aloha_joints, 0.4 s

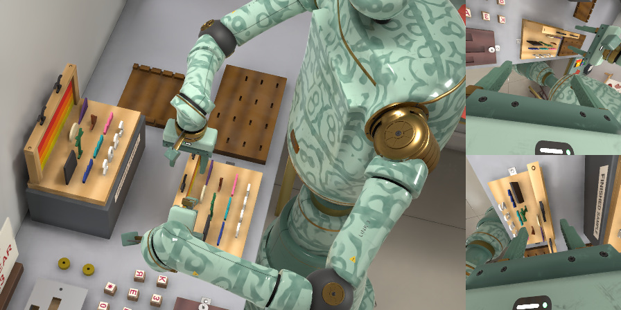R joints 51 9 -63 98 103 -140 60, 388 -9 200, 1 1 -100, 91 -42 1, 60. L joints 60 49 -52 87 148 -118 49, 438 226 304, -27 -58 -76, -33 -69 65, 110. Torso joints 466. Base. Camera 624 1014 1628, -19 -58 -80, -98 20 9
[1.039, 0.851, -0.900, 1.518, 2.581, -2.054, 0.852, 1.00, 0.888, 0.166, -1.102, 1.718, 1.803, -2.447, 1.052, 0.54, 0.466, 0.000, 0.000, 0.000]

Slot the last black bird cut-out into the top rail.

[1.037, 0.850, -0.899, 1.515, 2.579, -2.054, 0.849, 1.00, 0.977, 0.364, -1.183, 1.978, 1.984, -2.426, 1.198, 0.54, 0.467, 0.000, 0.000, 0.000]
